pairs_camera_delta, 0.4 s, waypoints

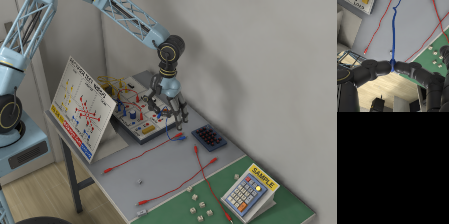R -31 6 1658, -15 82 56, 90 35 -26, 3, tips 0 -15 158, 30 95 176, 0 12 162, -30 94 177. Base. Camera 1358, 1 -76 -65

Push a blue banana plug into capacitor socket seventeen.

position x=+84 y=-92 z=-17 rotation rx=+11.9 ry=-11.5 rz=-18.2 grip=-3 thumb thumb_x=+0 thumb_y=+19 thumb_z=-14 index index_x=+0 index_y=-1 index_z=+0 middle middle_x=+0 middle_y=-30 middle_z=-22 ring ring_x=+0 ring_y=+0 ring_z=+0 | base forward=+0 left=+0 turn_left=+0.0
